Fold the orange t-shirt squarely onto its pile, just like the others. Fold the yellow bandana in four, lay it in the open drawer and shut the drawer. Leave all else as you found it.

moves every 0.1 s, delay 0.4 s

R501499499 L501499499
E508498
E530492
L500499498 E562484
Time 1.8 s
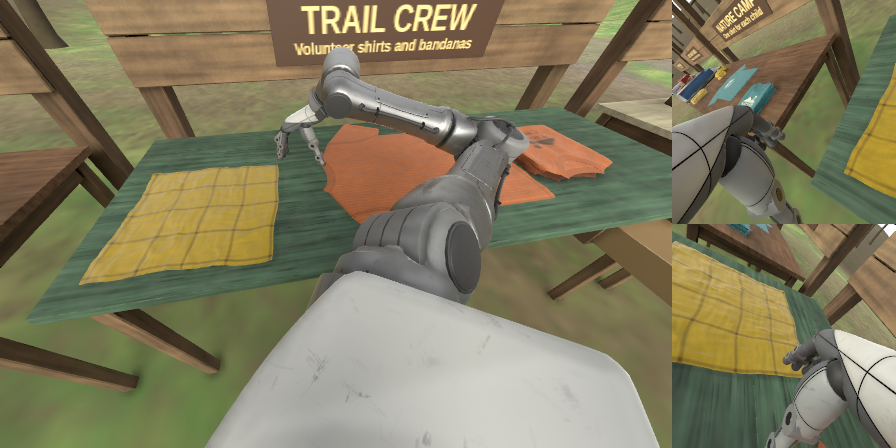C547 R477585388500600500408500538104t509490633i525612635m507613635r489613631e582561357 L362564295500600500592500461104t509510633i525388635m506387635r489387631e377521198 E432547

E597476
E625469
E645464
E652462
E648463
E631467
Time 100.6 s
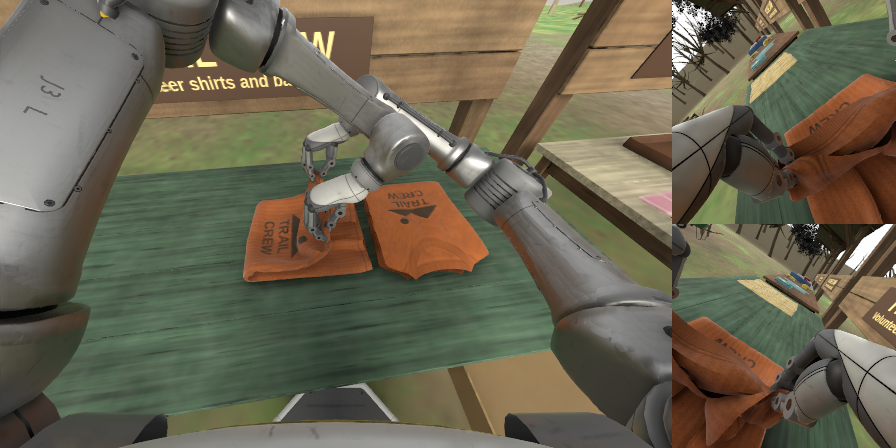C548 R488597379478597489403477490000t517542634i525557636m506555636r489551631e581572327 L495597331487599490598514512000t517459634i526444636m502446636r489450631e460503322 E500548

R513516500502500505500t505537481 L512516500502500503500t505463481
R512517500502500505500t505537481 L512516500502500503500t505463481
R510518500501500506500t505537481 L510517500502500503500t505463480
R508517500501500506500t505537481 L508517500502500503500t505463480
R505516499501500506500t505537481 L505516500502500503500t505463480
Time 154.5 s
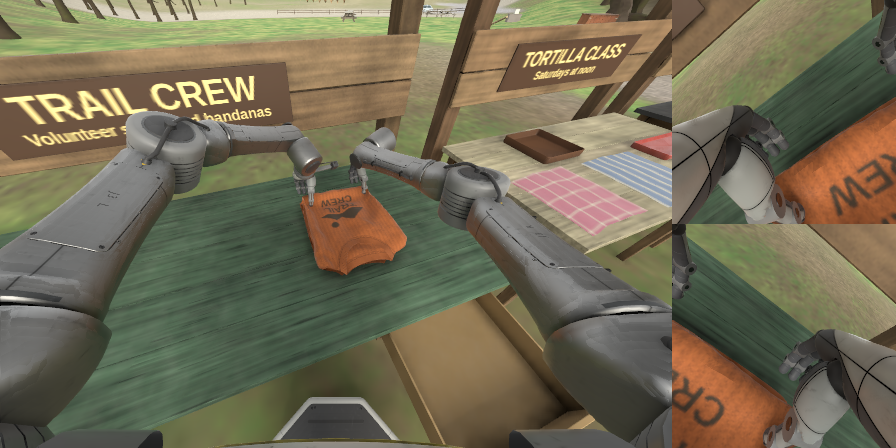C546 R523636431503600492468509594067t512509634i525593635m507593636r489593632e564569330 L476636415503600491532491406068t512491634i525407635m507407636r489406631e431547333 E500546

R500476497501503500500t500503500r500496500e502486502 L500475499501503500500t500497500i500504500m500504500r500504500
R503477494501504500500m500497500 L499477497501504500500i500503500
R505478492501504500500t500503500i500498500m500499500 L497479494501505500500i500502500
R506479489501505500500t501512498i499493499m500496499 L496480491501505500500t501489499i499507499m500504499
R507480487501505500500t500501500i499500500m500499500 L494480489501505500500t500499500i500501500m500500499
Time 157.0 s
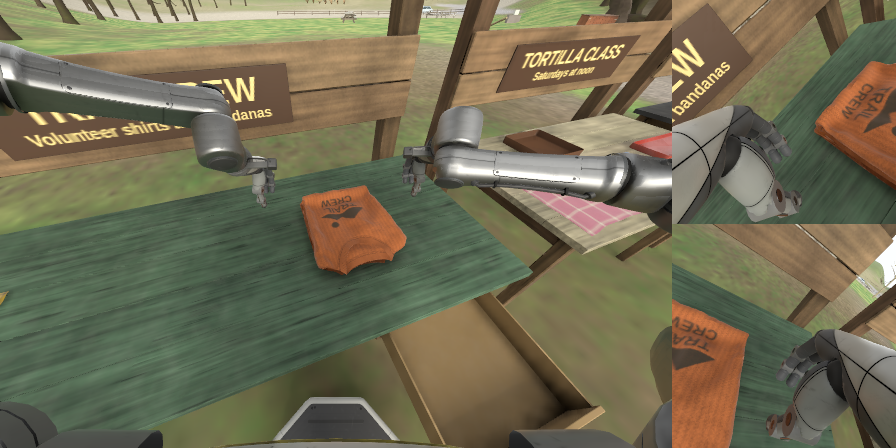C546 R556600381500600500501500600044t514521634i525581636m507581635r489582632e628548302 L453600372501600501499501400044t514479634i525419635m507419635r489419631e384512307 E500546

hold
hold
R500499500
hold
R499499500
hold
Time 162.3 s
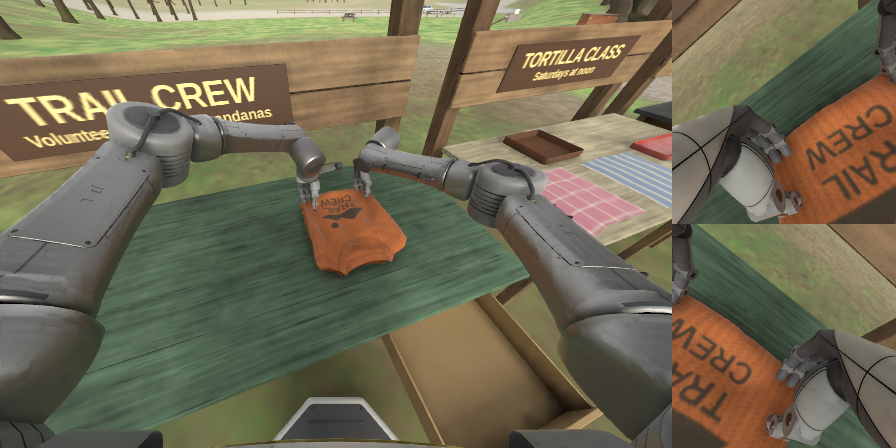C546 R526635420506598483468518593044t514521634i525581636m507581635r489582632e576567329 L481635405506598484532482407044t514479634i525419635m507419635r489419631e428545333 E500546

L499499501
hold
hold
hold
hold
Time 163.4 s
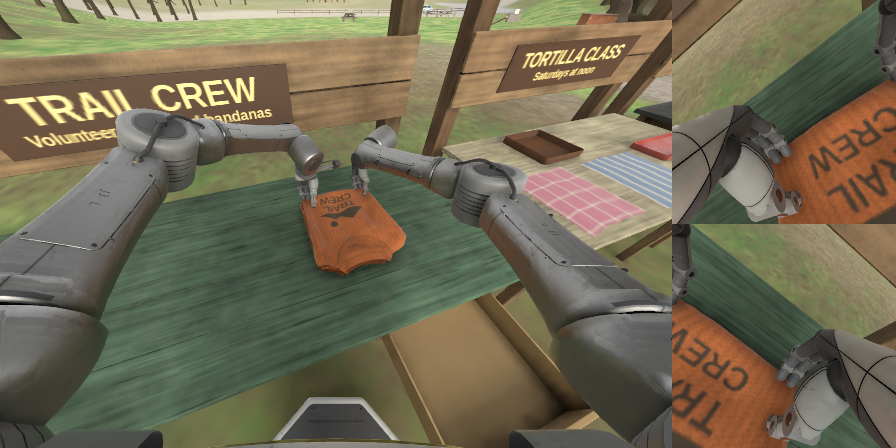C546 R525635424506598484468517593044t514521634i525580635m507581635r489582632e570567329 L479635409506598484532483407044t514479634i525419635m507419635r489419631e429547333 E500546

R504469488501501500500 L503470489500502501500
R505475487501503500500 L503476488501503501500
R507481485502505500500 L500480487502505500500
R508482483502506501500 L498482486503506500500
R511483481502506501500 L494483484503506501500e486483493
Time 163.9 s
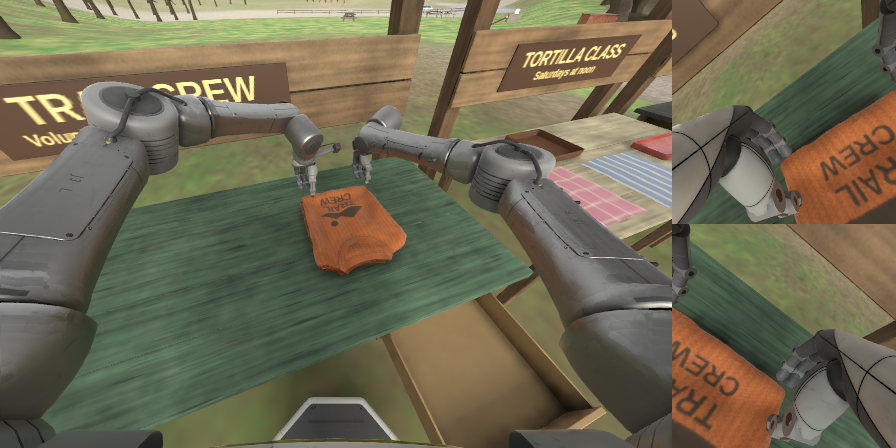C546 R526620422506599484468517593044t514521634i525581635m507581635r489582632e576559330 L480620407506599484532483407044t514479634i525419635m507419635r489419631e426538332 E500546

R513483479503506501500 L491483481503506501500
R515485477503506501500 L488484479502506500500
R517486475502506501500e528492488 L486485478502506500500
R518487474502506500500 L483486477502506500500
R520488472502506500500 L481488475503506501500
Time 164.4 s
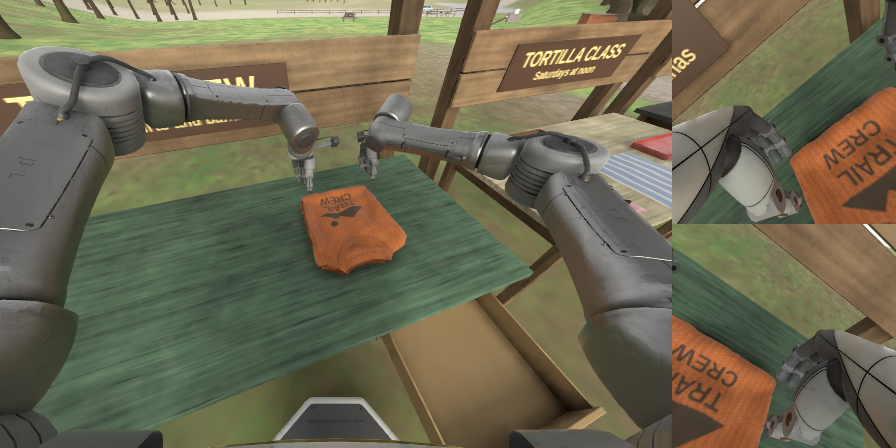C546 R530610414504599488477512597044t514521634i525581635m507581635r489582632e589553326 L479611400504599489523488403044t514479634i525419635m507419635r489419631e419528329 E500546

R522489470502506501500 L478489473503506501500
R525491468502506501500 L477490471502507501500
R527492466502506500500 L475492470502506501500
R527493465502506500500 L473494469502506500500e469491478
R526496466502505500500 L473496470502505500500
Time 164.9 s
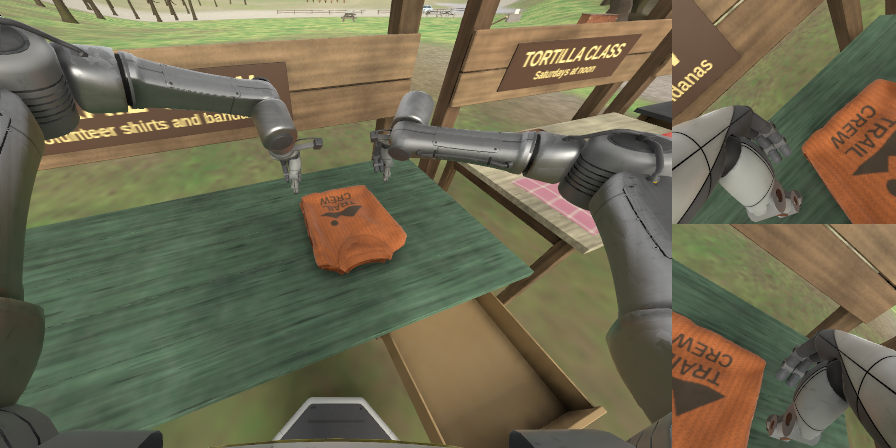C546 R540602400501600494489506599044t514521634i525581635m507581635r489582632e610548317 L469602387502600495511495401044t514479634i525419635m507419635r489419631e402517320 E500546

R523498469502505500500 L476497473502505501500
R519499476501504500500 L481498479501504501500
R514499484500503500500 L486499486
R507500491 L492500493500501500500
hold
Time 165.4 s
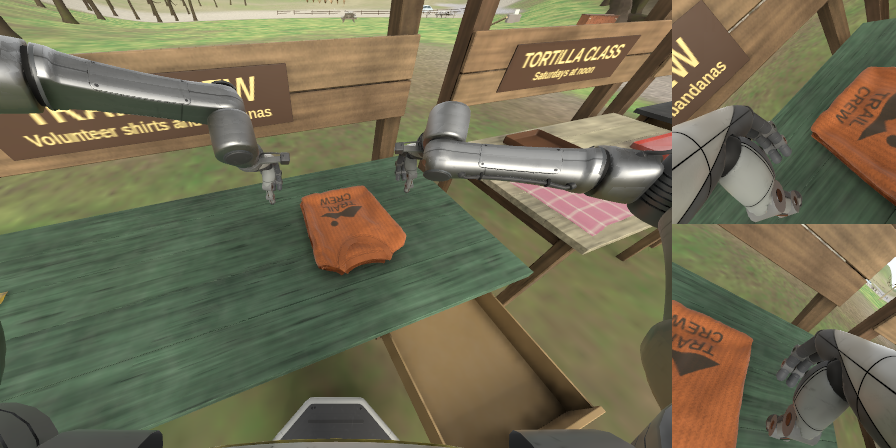C546 R553600383501600500499500600044t514521634i525581635m507581635r489582632e626547304 L455600373501600500501500400044t514479634i525419635m507419635r489419631e386513309 E500546

hold
hold
L501499498
B499502500
B498507501
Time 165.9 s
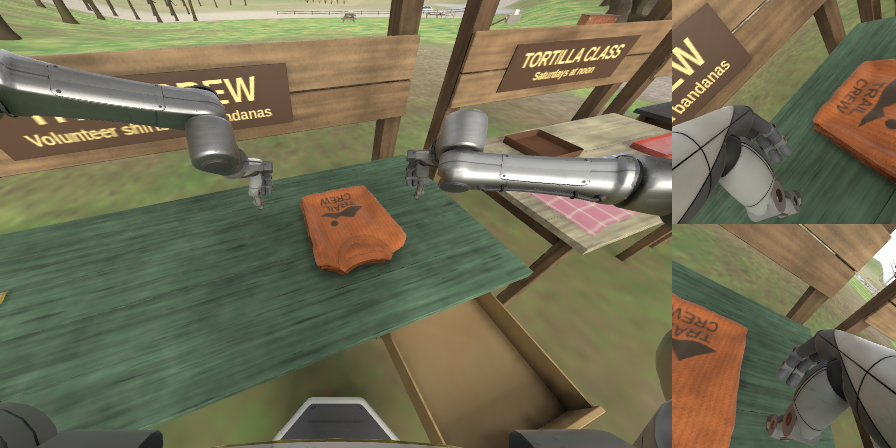C546 R557600379500600500502500600044t514521634i525581635m507581635r489582632e629547300 L452600370500600500498500400044t514479634i525419635m507419635r489419631e381512305 E500546

B497513503
B495518504
R497498499 B493523505
B492528506
B491533507
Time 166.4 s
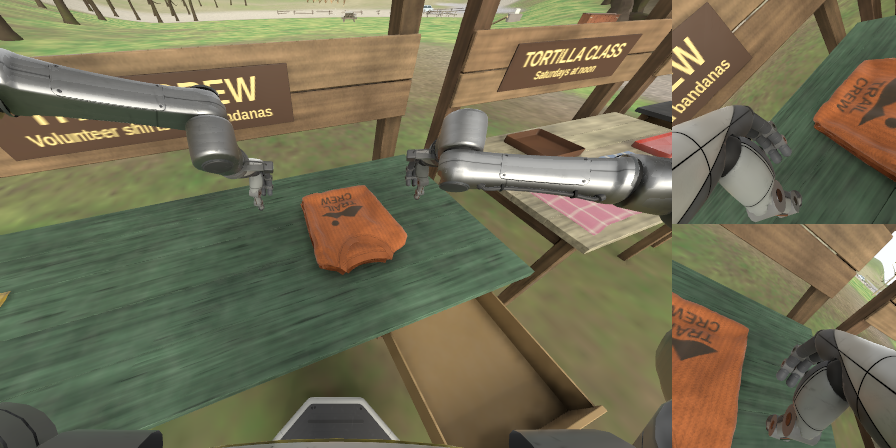C546 R556600379500600500502500600044t514521634i525581635m507581635r489582632e628547300 L451600370500600500498500400044t514479634i525419635m507419635r489419631e380512305 E500546

B490538508
B488542510
B487546511
B485550511
B484554512
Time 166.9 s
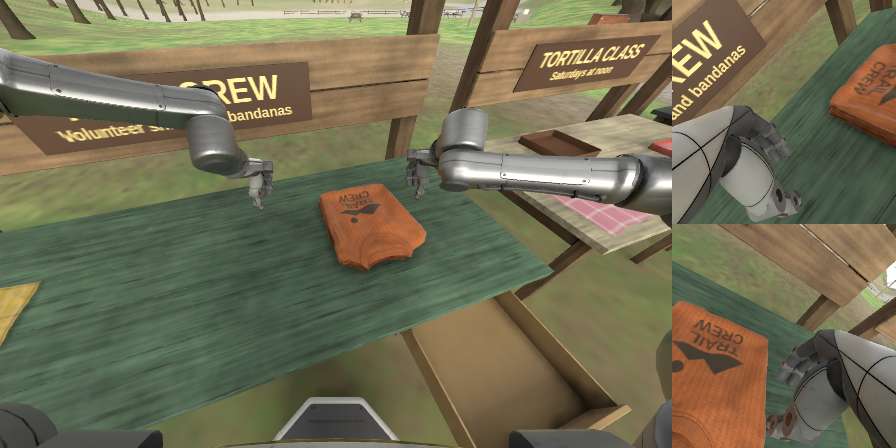C546 R557600379500600500502500600044t514521634i525581635m507581635r489582632e629547300 L452600370500600500498500400044t514479634i525419635m507419635r489419631e381512305 E500546

B483558513
B483561513
B482564514
B481566515
B480569515
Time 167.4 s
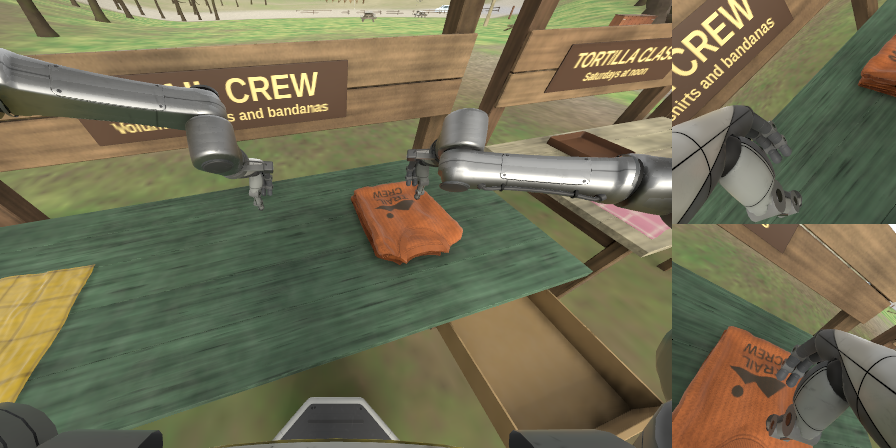C546 R557600379500600500502500600044t514521634i525581635m507581635r489582632e629547300 L452600370500600500498500400044t514479634i525419635m507419635r489419631e381512305 E500546

B480571515
B479572516
B479573516
B478575516
B479575516
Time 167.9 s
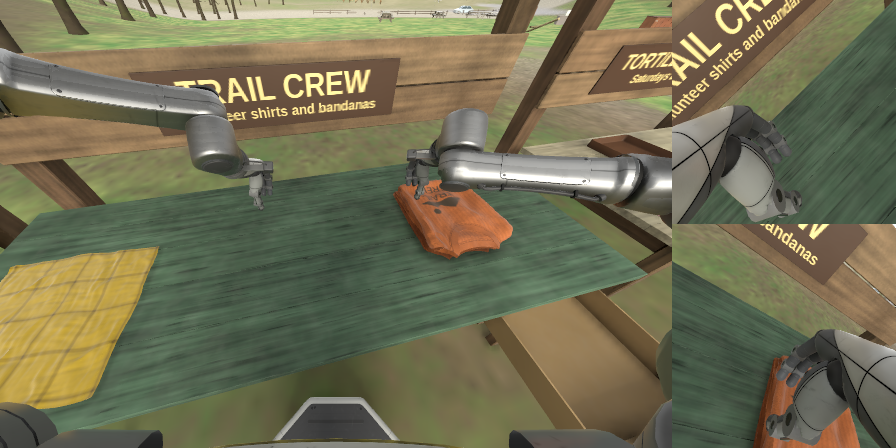C546 R557600379500600500502500600044t514521634i525581635m507581635r489582632e629547300 L452600370500600500498500400044t514479634i525419635m507419635r489419631e381512305 E500546

B478575517
B478574517
B478573516
B479573516
B480571516
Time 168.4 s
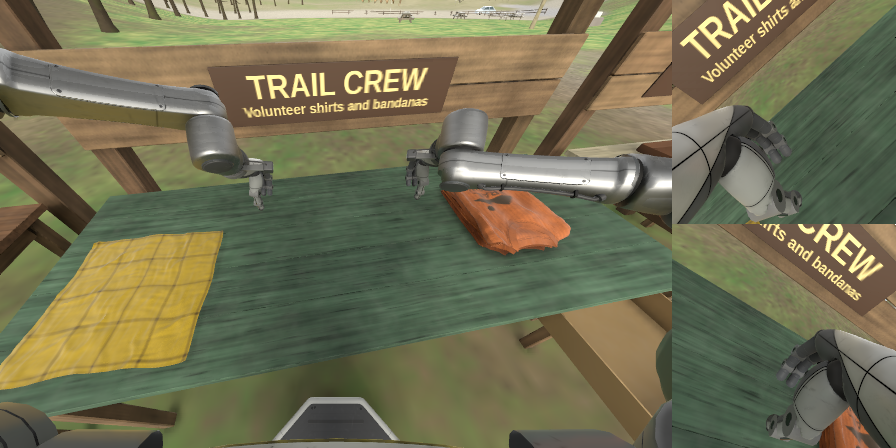C546 R557600379501600500502500600044t514521634i525581635m507581635r489582632e634547300 L452600370500600500498500400044t514479634i525419635m507419635r489419631e386512307 E500546

B480569516
B481567515
B481565514
B482562513
B483559513
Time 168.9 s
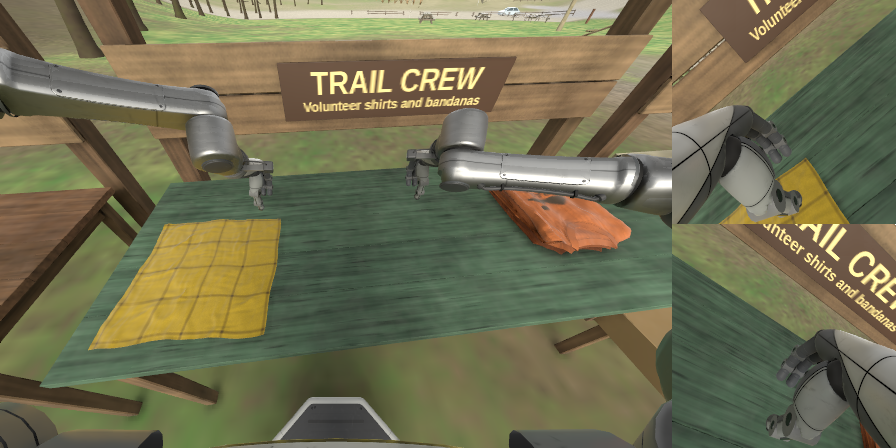C546 R557600379501600500502500600044t514521634i525581635m507581635r489582632e634547300 L452600370501600500498500400044t514479634i525419635m507419635r489419631e386512307 E500546

B485555512
B486552511
B486548510
L501499499 B487544510
B489539509
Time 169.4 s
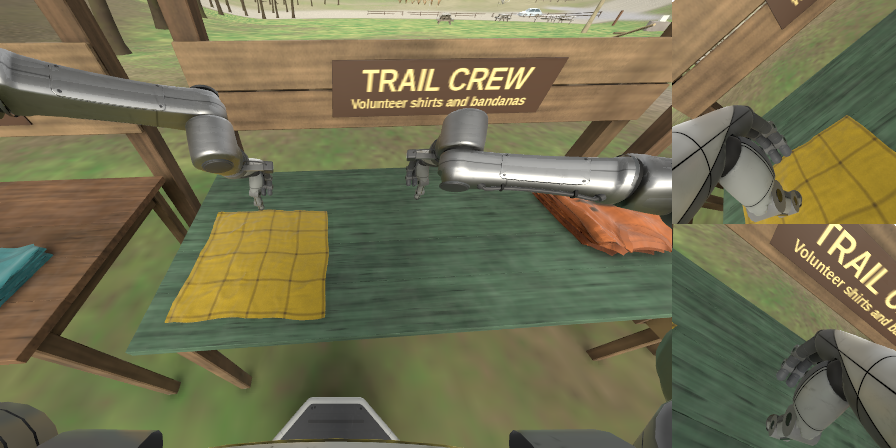C546 R557600379501600500502500600044t514521634i525581635m507581635r489582632e633547301 L452600370501600500498500400044t514479634i525419635m507419635r489419631e385512307 E500546

B491534508
B492529506
B493524505
B494520504
B496514503
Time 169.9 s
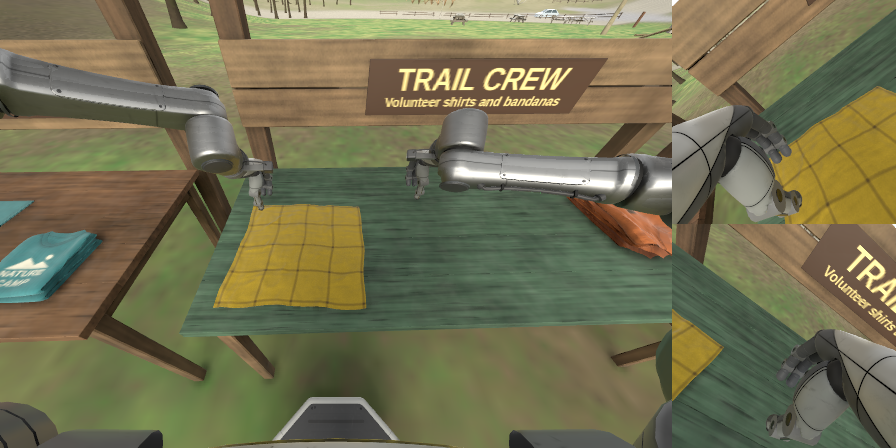C546 R557600379501600500502500600044t514521634i525581635m507581635r489582632e630547301 L452600370501600500498500400044t514479634i525419635m507419635r489419631e382512305 E500546

B498509502
hold
hold
hold
hold
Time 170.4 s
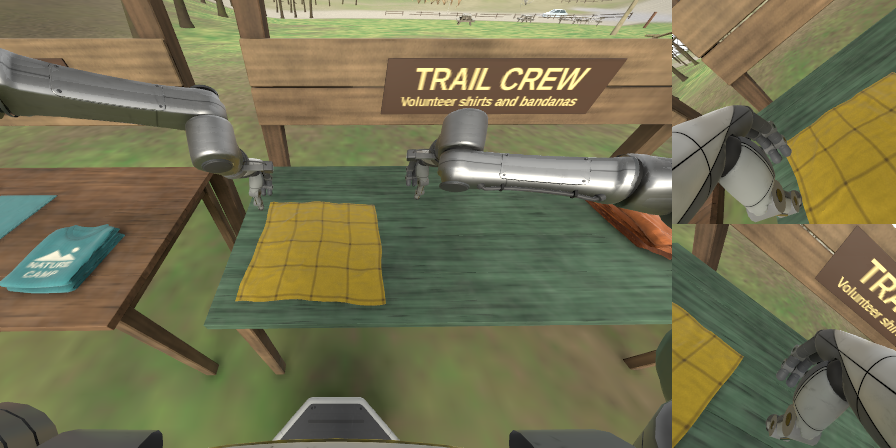C546 R557600379501600500502500600044t514521634i525581635m507581635r489582632e631547301 L452600370501600500498500400044t514479634i525419635m507419635r489419631e383512306 E500546

hold
hold
hold
hold
hold
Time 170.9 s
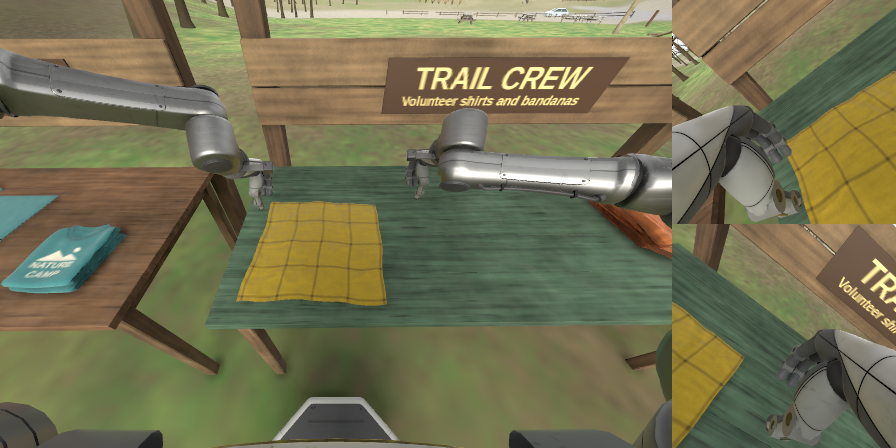C546 R557600379500600500502500600044t514521634i525581635m507581635r489582632e629547300 L452600370500600500498500400044t514479634i525419635m507419635r489419631e381512305 E500546

R500501499 L500501499
R500507499e499509502 L500507499e501509502
R500515499e499517502 L500515499e501518502
R500523499e499524502 L500523499e501524502
R500525499e499526502 L500525499e502525503
R500524499e499525502 L500524499e501524503
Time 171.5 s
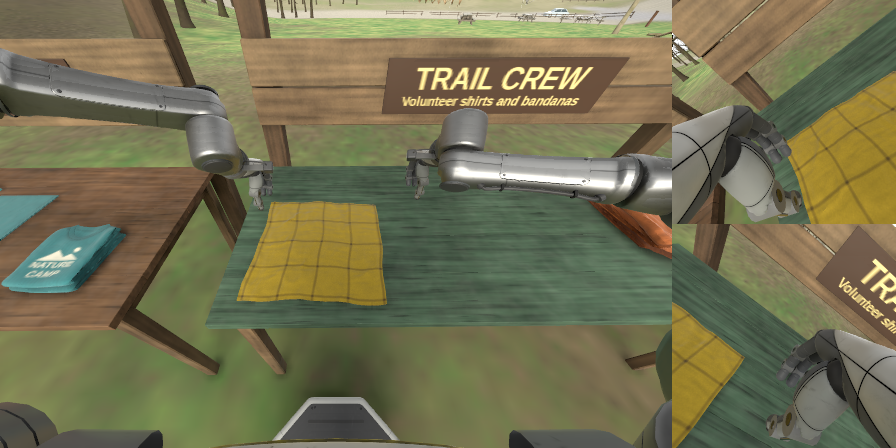C546 R557601379500600500502500600044t514521634i525581635m507581635r489582632e629548300 L452601370500600500498500400044t514479634i525419635m507419635r489419631e381513305 E500546

R499520498e498522502 L500520498e501522502
R499518498e498521502 L500519498e501521501
R500520499e498522502 L499520499e501523501
R500520499e499522502 L500520499e501523501
R500516499e499520501 L500516499e501521500
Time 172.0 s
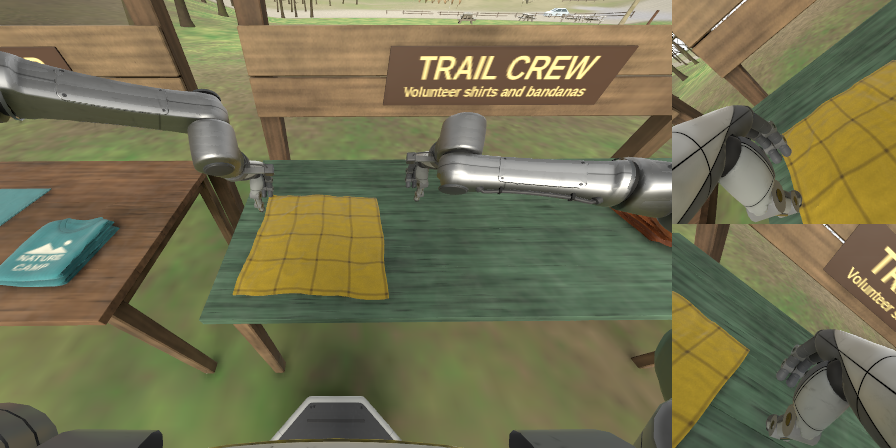C546 R557602379501600500502500600044t514521634i525581635m507581635r489582632e629549300 L452602370500600500498500400044t514479634i525419635m507419635r489419631e382515306 E500546

R500507499e499513501 L500508499e501513500
hold
hold
hold
hold
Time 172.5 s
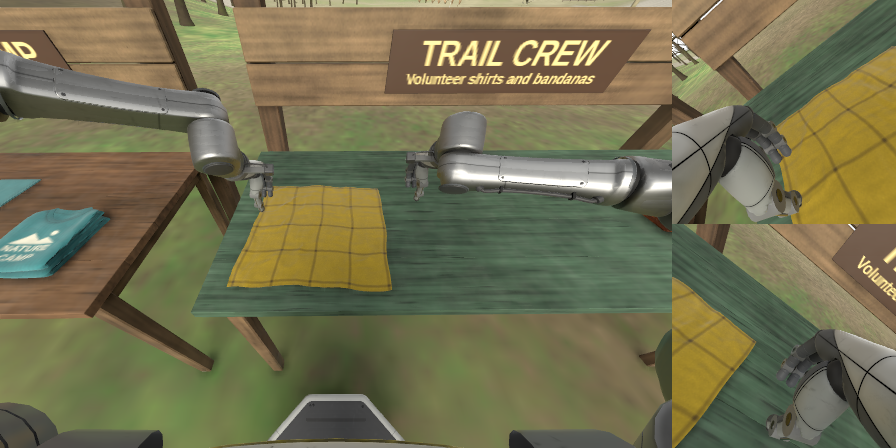C546 R557601379500600500502500600044t514521634i525581635m507581635r489582632e629547300 L452601370500600500498500400044t514479634i525419635m507419635r489419631e382513305 E500546

R498502502t500501500m500499500r500498500 L499501503t500499500m500501500r500501500
R496503505t501504500i500497500m500496500r500496500 L498502508t501496500i500504500m500504500r500504500
R493504509t500505499i500498500m500498499 L497504514t501491499m500502499
R491505513t501517497i499492499m500495499 L497506519t500500501i500500501m500501500r500501500
R489507517t500501500i500499500m500499500 L496507524t500501500i501500500r500501500
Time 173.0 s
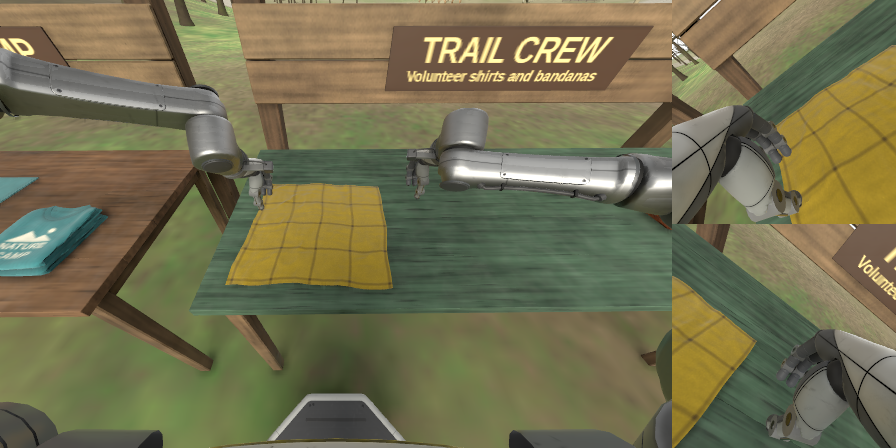C546 R557600379500600500502500600044t514521634i525581635m507581635r489582632e629547300 L452600370500600500498500400044t514479634i525419635m507419635r489419631e382512305 E500546

R488508519500501500500t500504500i500497500m500498500 L495508527500501500500t501489498i500508499m500504500
R488508519t499493502i501502501m500501501 L495508528t500499500i500502500m500501500
R488508519t499495501 L495508528
R487508519 L495508527t499506501
R487508519i500501500 L495507528r500499500
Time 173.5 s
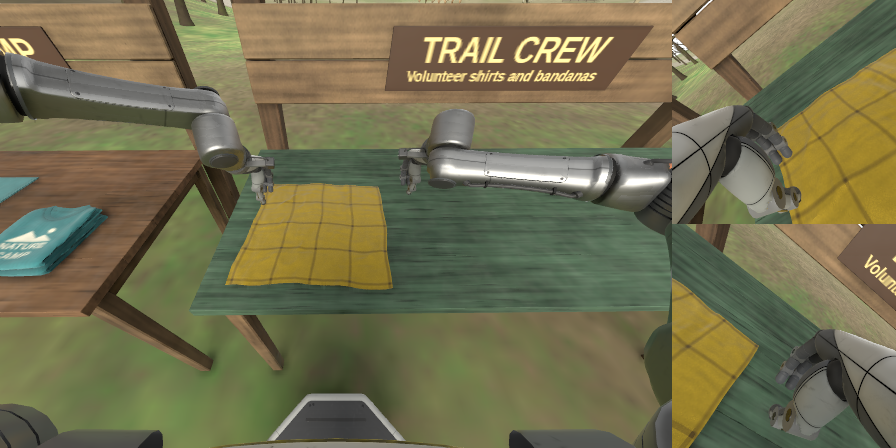C546 R553603386500600499502501600030t515530633i524576635m506577635r489578632e623550307 L450603380500600499498499400038t514476634i525422635m507422635r489422631e384517310 E500546

R487508519501501500500e480506514 L495508528501501500500
R488508519 L495508528
R488508519 L495508528
R488508518 L495508528
R488508519501501501500 L495508528
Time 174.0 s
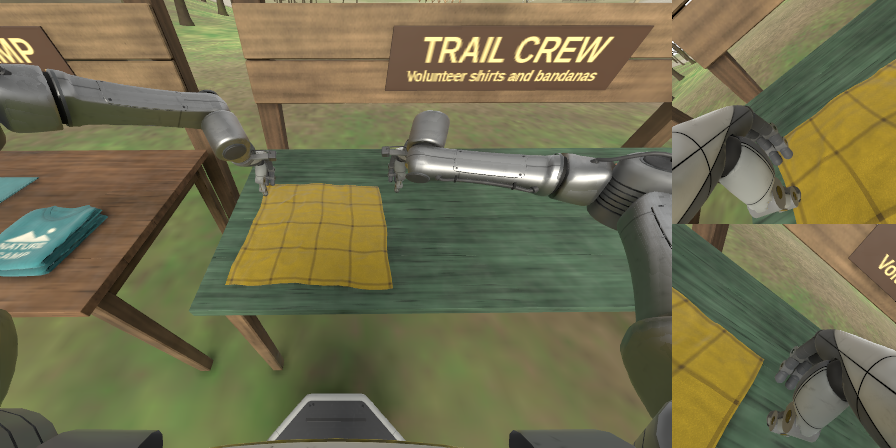C546 R546608397501600499503501600037t514524634i525577635m506577636r489578632e614554314 L448608395500600499497499400036t514475634i525423636m507423635r489422631e389523315 E500546

R488508519 L496508527501501500500
R489507517 L496506525
R490505514 L496506521
R493504510 L498504515
R495503507 L498503510
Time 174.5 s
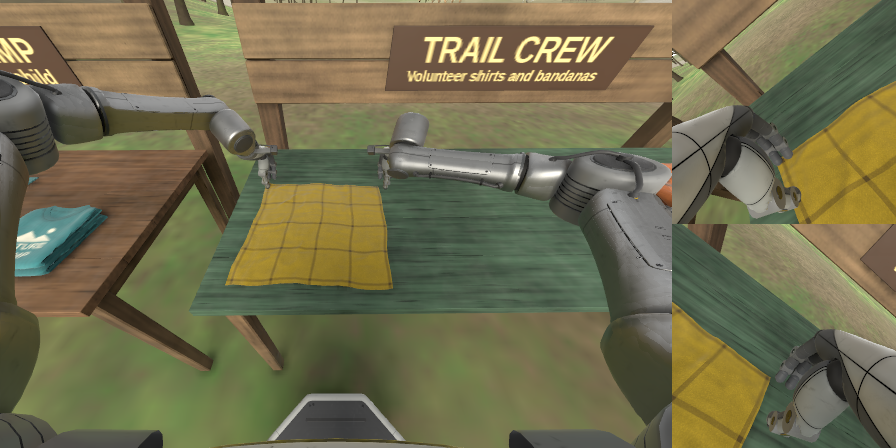C546 R540613407500600499504501600037t514524634i525577635m506577636r489578632e604558320 L445613410500600499496499400036t514475634i525423636m507423635r489422631e394532321 E500546

L500500505
R499499500
hold
L500499498
hold
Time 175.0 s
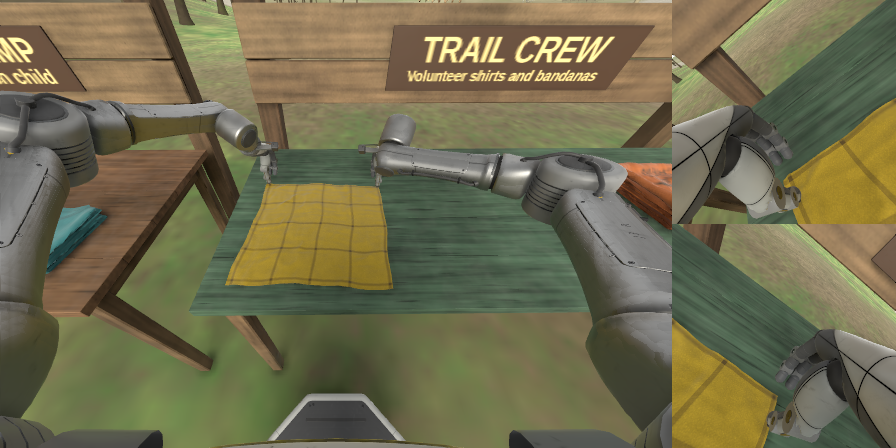C546 R536616414500600499505501600037t514524634i525577635m506577636r489578632e598560323 L444616419500600499495499400036t514475634i525423636m507423635r489422631e399538324 E500546

R501501499 L499501498
R500502499 L499502498
R500504498 L499504497
R499506498 L498506497
R500509498 L497509497
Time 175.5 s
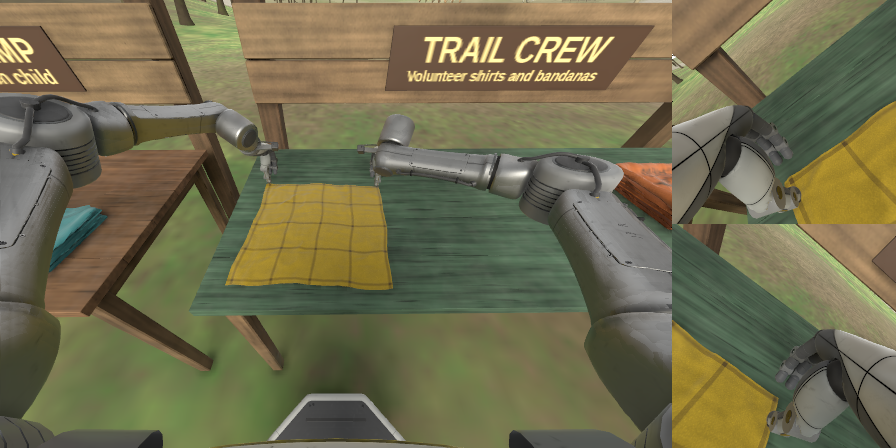C546 R536616414500600500505500600037t514524634i525577635m506577636r489578632e598560323 L444616420500600500496500400036t514475634i525423636m507423635r489422631e398538324 E500546

R500510498e496505501 L497510497
R500511498e496505501 L498510497
R499510498 L499510497e504506502
R500511498 L499510498
R500510498 L500509499
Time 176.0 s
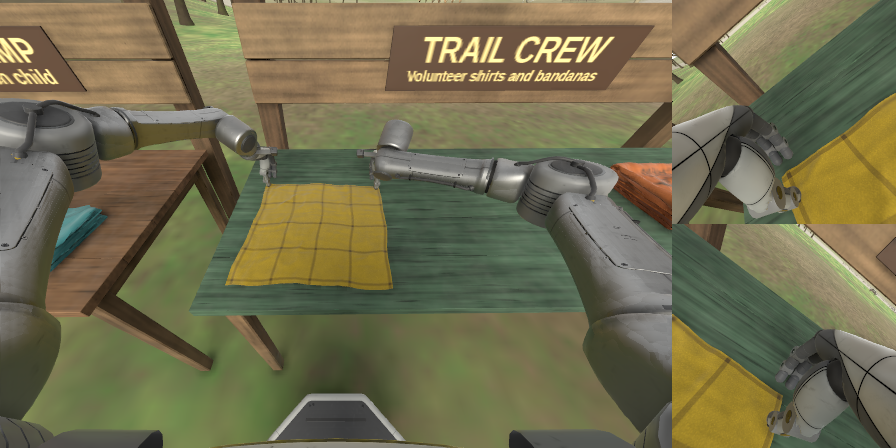C546 R536620414500600500504500600037t514524634i525577635m506577636r489578632e597562323 L443620419500600500496500400036t514475634i525423636m507423635r489422631e398540323 E500546

R500509498 L500509498
R500508499 L501508498
R500506499 L501506498
R501504499 L501504499
Li500499500
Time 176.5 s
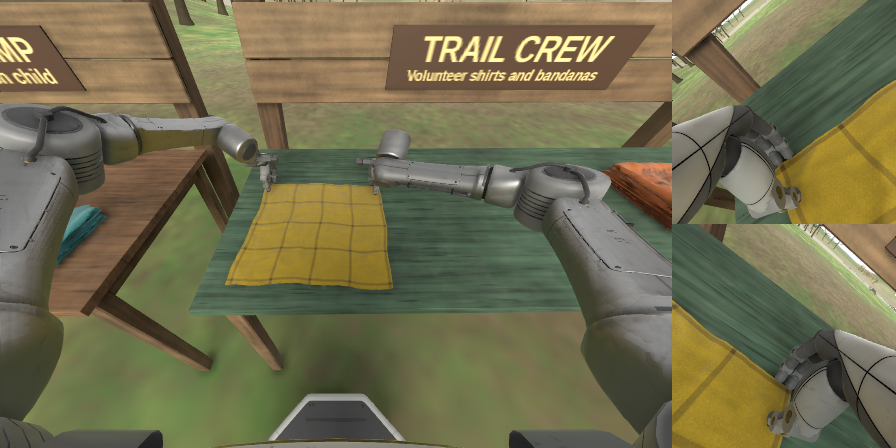C546 R536626413500600500505500600037t514524634i525577635m506577636r489578632e597565323 L442625419500600500496500400036t514475634i525423636m507423635r489422631e398542324 E500546

hold
hold
R501503498t501503500i500497500m500497500r500496500 L500503497t501497500i500503500m500503500r500503500
R500503496t501505500i500496500m500495500r500494500 L500503496t501495500i500504500m500504500r500505500
R500503495i500495500r500494500 L500503495i500505500m500505500
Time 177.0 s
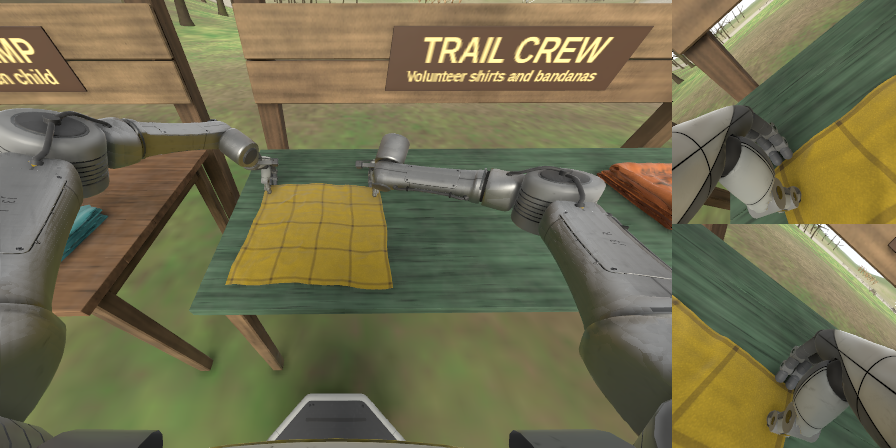C546 R536627414500600500504500600037t514524634i525577635m506577635r489578632e596566323 L442627419500600500496500400036t514476634i525424635m507423635r489422631e399543325 E500546

R501503496t501504500i500495500m500495500r500494500 L500503495t501496500i500505500m500504500r500504500
R501503496t501504500i500496500m500495500r500494500 L500503495t501497500i500505500m500504500r500504500
R500503495i500495500m500495500r500494500 L500503495t500497500i500505500m500505500r500504500
R500503495t501504500i500495500m500495500r500494500 L500503494t501496500i500505500r500504500
R500503495i500495500m500495500r500494500 L500503494i500505500m500505500r500504500
R500503495t500503500i500495500m500495500r500494500 L500503494t501496500i500506500m500505500r500504500
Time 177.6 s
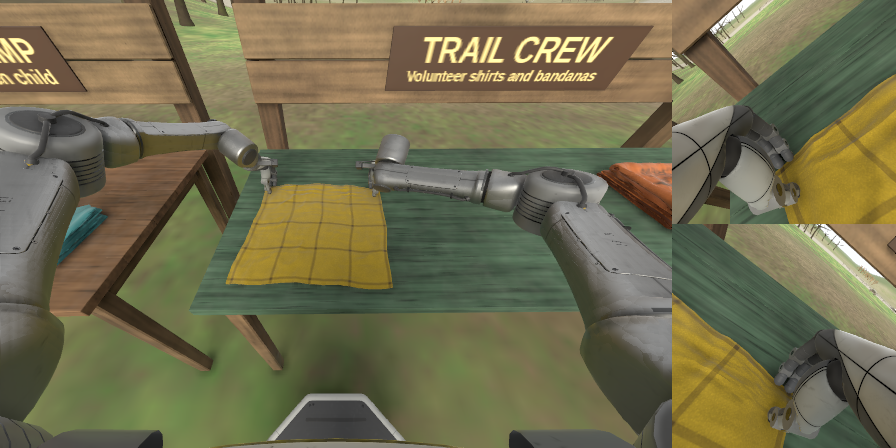C546 R535627413500600500504500600025t515530634i525571635m506570635r489569632e597566323 L442627418501600501496501400026t515470634i525428636m507429635r489429631e398542324 E500546

R500503495t500503500i500495500m500495500r500494500 L499503495t501496500i500506500m500505500r500504500
R500503495t500503500i500496500m500495500r500494499 L499503495t501496500i500506500m500505500r500505500
R501503495t500503500i500496500m500495500r500494499 L499503495t501496500i500506499m500505500r500505500
Rt500503500i500496500m500495500r500494500 L500503495t501496500i500507499m500505500r500505500
Ri500496500m500495500 Lt501496500i500506500m500505500r500505500
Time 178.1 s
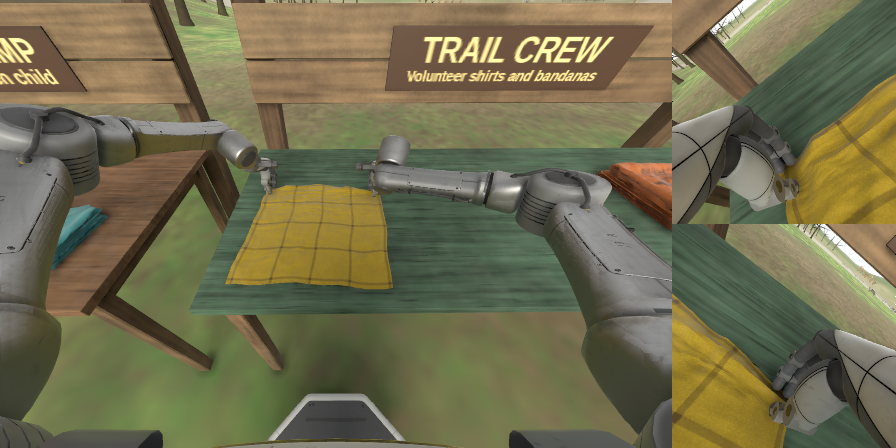C546 R535627411500600500505500600011t516536634i525563635m507562635r489559632e598566322 L442627416501600501496501400013t516465634i525435636m507437635r489435631e397541324 E500546

Rt500503500i500496500m500495500 Lt501496500i500505500m500505500r500505500
Rt501504500i500496500m500495500 Lt501496500i499506499m500505500r500505500
Ri500495500m500496500 Lt501495500i499506499m500505500r500505500
Ri500495499m500499500 Lt501495500r500504500
Rt501510497i499495498m499496498 Lt501494500
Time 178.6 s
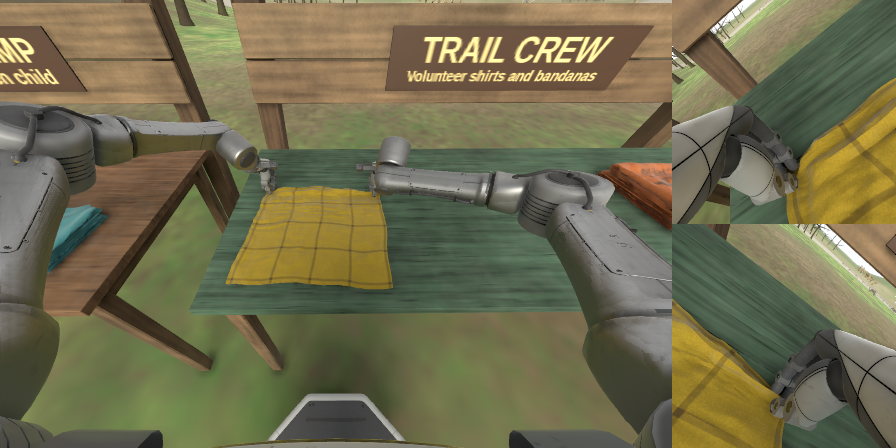C546 R535627410500600500504500600002t517539634i525557635m507556635r489551632e599566322 L442627415501600500496500400001t517461634i525442636m507444635r489442631e396540323 E500546

Rt503525491i496488495m499492496 Lt501493499
Rt505538482i494481490m499488494 Lt501490497i499504499m499503499
Rt505540479i495478489m499487493 Lt503475490i497512495m499507496
Rt505540479i495478489 Lt505463481i494520490m499511493
Rt505540479 Lt505460478i493522489m499511493
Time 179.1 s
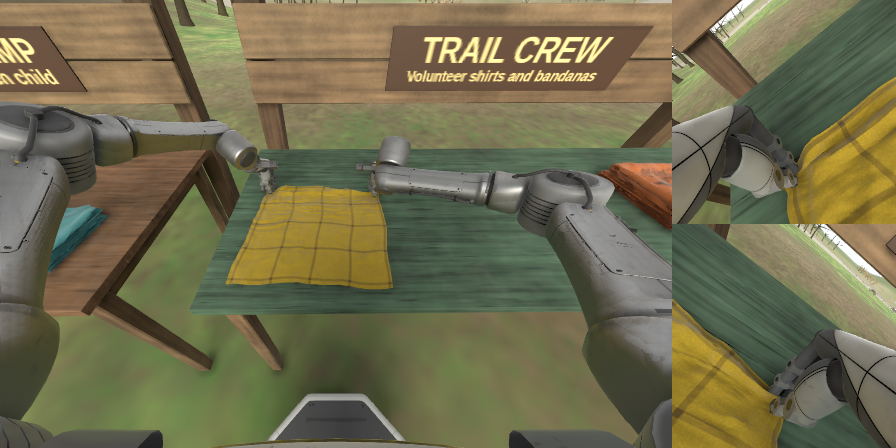C546 R535627410500600500504500600000t517539635i525555636m507554636r489551632e599566322 L442626415500600500496500400000t517457636i525447635m507448636r489448631e396540324 E500546

Rt505539480 Lt505462479
Rt505539480 Lt504465480m500504498
Rt505538480 Lt504465480
Rt505538480 Lt504466480
Rt505538480 Lt504466480
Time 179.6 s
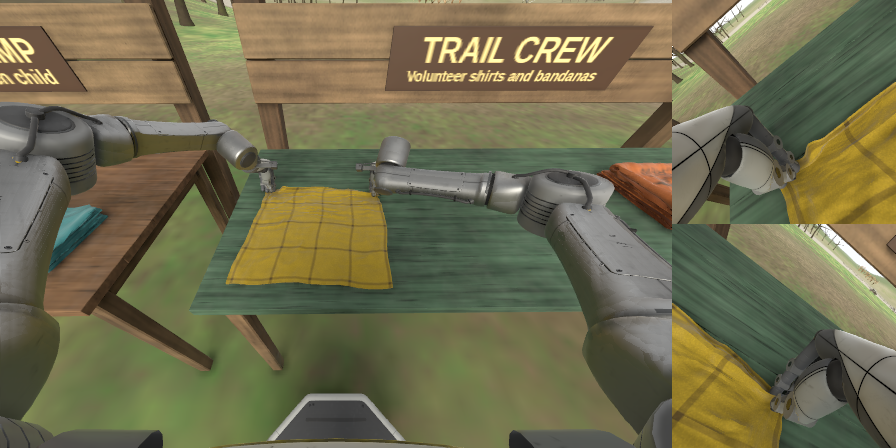C546 R535627410500600500504500600000t517541634i524554635m504551635r489551632e599566322 L442627415501600500496500400000t518451633i527446636m505457631r489449631e396541324 E500546

Rt505538480 Lt504466480
Rt505538480 Lt504466480
Rt505538480 Lt504466480
Rt505538480 Lt504466480
Rt505538480 Lt504466480
Rt505538480 Lt504466480
Rt505538480 Lt504466480
Rt505538480 Lt504466480
Rt505538480 Lt504466480
Rt505538480 Lt504466480
Rt505538480 Lt504466480
Rt505538480 Lt504466480
Rt505538480 Lt504466480
Rt505538480 Lt504466480
Rt505538480 Lt504466480
Rt505538480 Lt504466480
R501501499t505538480 L499501499t504466480
R501498499t505538480 L500498499t504466480
R501494499t505538480 L500494499t504466480
R501488498501500500500t505538480 L500488498501500500500t504466480
R500483496502500500500t505538480e501491501 L500482496502500500500t504466480
R500481495t505538480e501490501 L501479494t504466480
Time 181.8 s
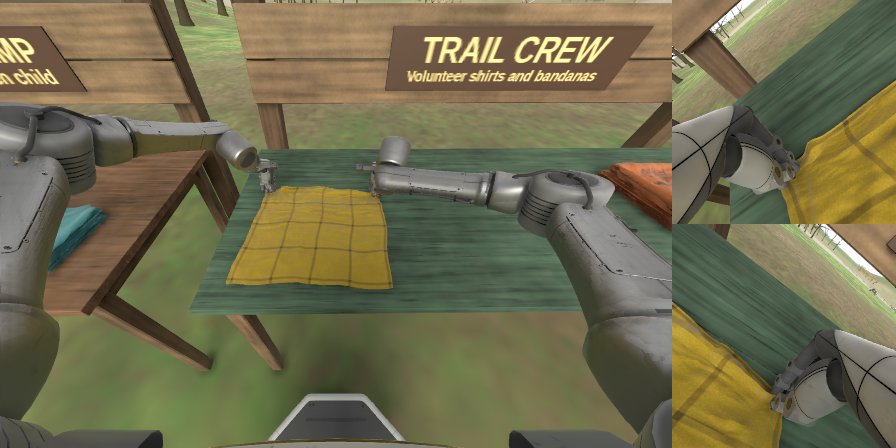C546 R535627410500600500504500600000t517542634i524554636m504551635r489551632e599566322 L442627415501600500496500400000t519450633i527446636m506458630r489449631e396541323 E500546

R499480494501500500500t505538480e501490501 L500480494501500500500t504466480
R500481493501500500500t505538480e503491500 L500482493501500500500t504466480
R500481492502500500500t505538480 L500481492502500500500t499505501i498499500m501487505r500496500
R500481490t505538480 L500481489i499499500m500487505
R500482489501500500500t505537480m501489494 L500481488501500500500t499506501i499500500
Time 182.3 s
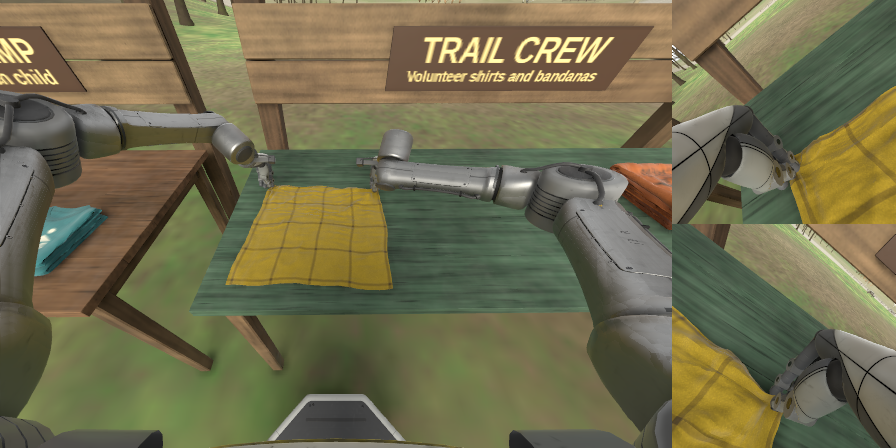C546 R535619408500600502505498600000t517542634i525555636m504551635r489551631e601562321 L442619413501600502495502400000t519450633i527446636m506458630r489449631e394535321 E500546

R500482488501500500500t505537480 L499482487501500500500t500501500i499504499m500492504
R499484487501500500500t505538480 L500483487501500500500
R500484486501500500500t505538480 L500484486501500500500t500500499
R500485485501500500500t505538480 L500485485501500500500m500495502
R499486484501500499500t505538480i494477489 L500486484501500500500
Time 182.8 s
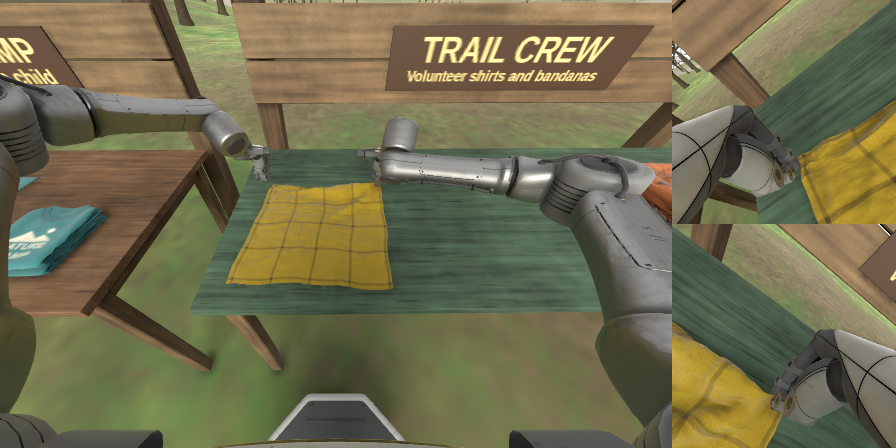C546 R535610404500600505504495600000t517542634i525555636m506551635r489551632e605558320 L442610409501600505496505400000t518452633i526442637m506450633r489445631e390528317 E500546

R499486483502500500500t505538480 L499487483501500500500
R499487483t505538480 L499487483501500500500
R500489482501500500500t505538480e505492498 L499488482501500500500
R500490482t505539480 L500489481501500500500e495491492
R499490481501500500500t505539480 L500490481501500500500
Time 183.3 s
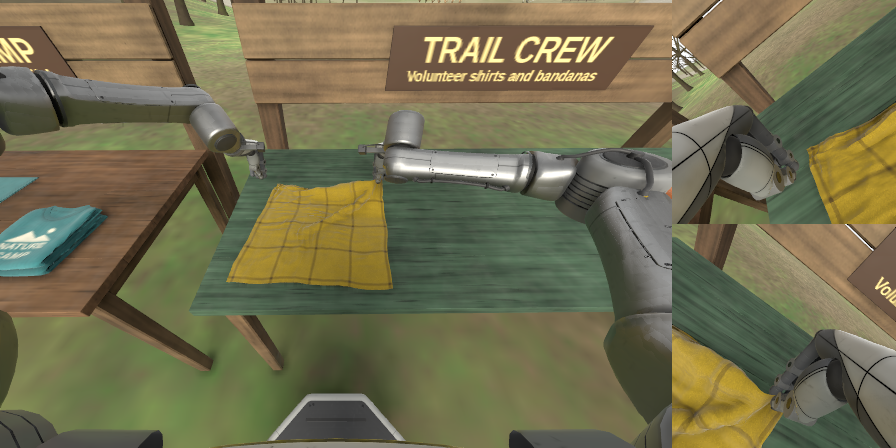C546 R534603397501600507505493600000t517542634i526554636m507551635r489551632e608555318 L441603402501600507496507400000t518453633i526444636m506448633r489445631e386523313 E500546

R499490481501500500500t505539480 L500491481501500500500m500500501
R500493482t505539479i492477488 L499493481m500501500
R499494484501500500500t505539479 L500494483501500500500
R499495486t505539479 L500495485
R500497488t505539479 L500496489
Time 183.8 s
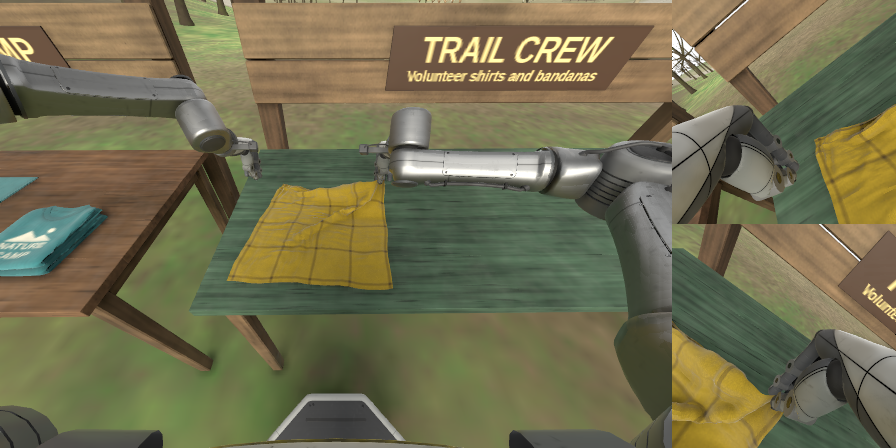C546 R534598388500600510505490599000t517543634i526554636m507552635r489551632e612551316 L441598393501600509496510401000t518454633i526444636m506446635r489445631e381517307 E500546

R501498492t505539479 L500497493
Rt505539479 L500498496
R500499499t505539479
Rt505539479
Rt505539479
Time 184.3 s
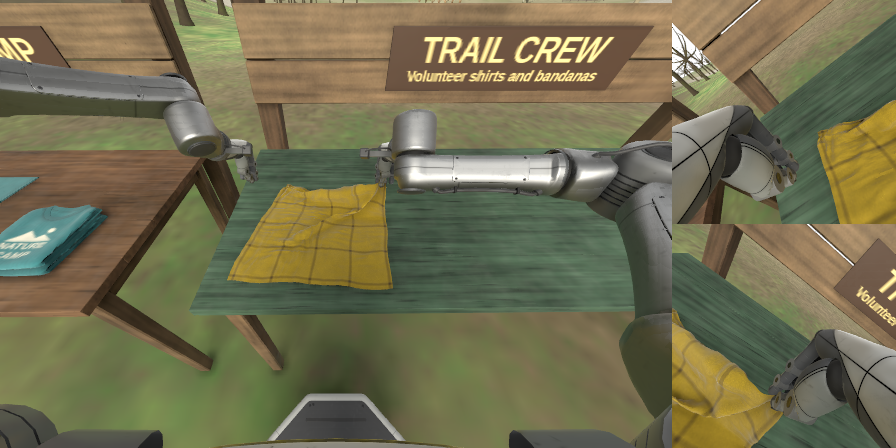C546 R534595381500599511505489599000t517543634i526554636m507552635r489551632e615550314 L440595386501599511496511401000t518454633i526444636m506446635r489445631e377515302 E500546

Rt505539479 B498500500
Rt505539479 B489501500
Rt505539479 B474501500
Rt505539479 B461502500
Rt505539479 B456502501
